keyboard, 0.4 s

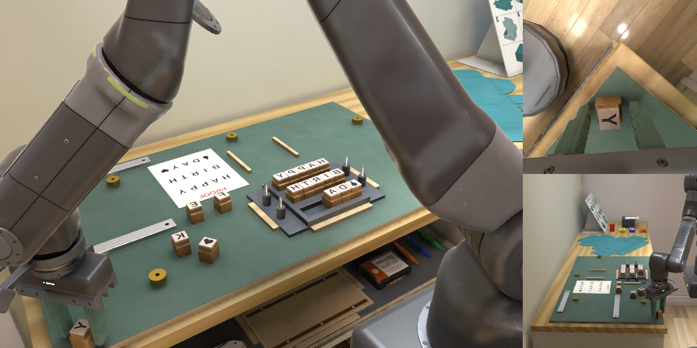R -249 491 423, 0 100 0, -97 0 26, 42. Base. Camera 528, -2 52 85, 100 3 0

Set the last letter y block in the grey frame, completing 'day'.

> x42
